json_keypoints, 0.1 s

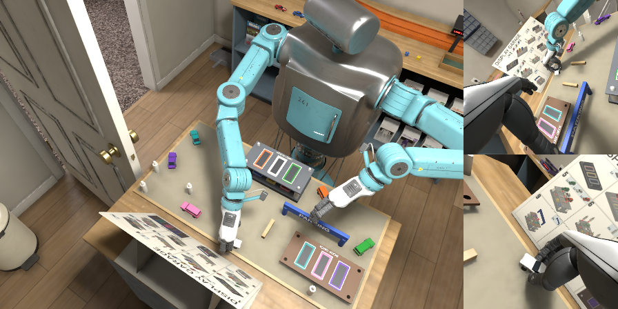R 673 38 885, 0 0 -100, 93 36 0, 23, tips 15 27 124, 21 65 125, 4 65 125. L 472 248 1051, 0 0 -100, -90 44 0, 96, tips 15 25 116, 21 -118 117, 4 -119 118. Base. Camera 1009 279 1910, -48 -35 -81, -62 79 2
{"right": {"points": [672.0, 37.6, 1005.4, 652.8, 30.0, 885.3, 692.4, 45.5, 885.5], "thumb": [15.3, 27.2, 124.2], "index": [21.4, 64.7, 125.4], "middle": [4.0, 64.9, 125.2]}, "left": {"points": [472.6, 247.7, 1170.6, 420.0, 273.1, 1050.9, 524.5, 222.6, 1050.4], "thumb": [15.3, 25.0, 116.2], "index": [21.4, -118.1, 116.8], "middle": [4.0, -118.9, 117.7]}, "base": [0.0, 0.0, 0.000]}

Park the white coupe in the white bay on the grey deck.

{"right": {"points": [668.6, 37.0, 1016.7, 656.4, 31.9, 896.7, 681.9, 42.3, 896.8], "thumb": [15.8, 34.1, 122.7], "index": [20.9, 59.2, 123.9], "middle": [4.0, 61.4, 124.2]}, "left": {"points": [472.5, 247.7, 1170.7, 419.9, 273.1, 1050.9, 524.4, 222.7, 1050.5], "thumb": [15.3, 25.3, 116.1]}, "base": [0.0, -0.1, 0.000]}
